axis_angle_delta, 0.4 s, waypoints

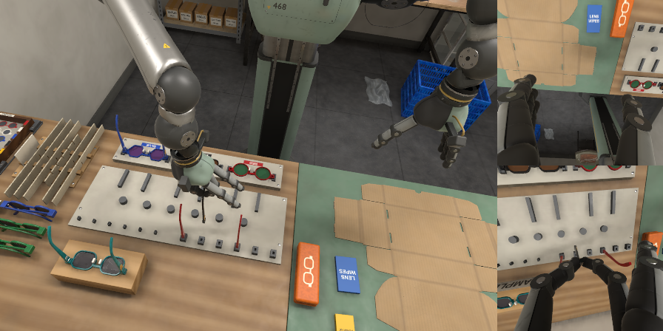R 597 -161 173, -8 15 -99, 3 99 14, 0, tips 0 -7 144, 23 90 139, 0 8 146, -23 90 139. L 486 291 326, 0 0 -100, 0 -100 0, 126, tips 0 76 145, 23 -74 147, 0 -74 147, -23 -74 147. Base. Camera 991 -34 815, -61 -4 -79, -16 98 8

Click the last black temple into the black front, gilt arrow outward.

right position: -9.4 -0.3 0.2; rotation: 0.61 0.79 0.01 0.3; thumb: 0.0 2.5 -1.6; index: 0.0 -0.2 0.1; middle: 0.0 -3.8 -2.7; ring: 0.0 -0.2 0.1
left position: 0.0 -0.1 0.1; rotation: 0.57 -0.82 -0.07 0.1
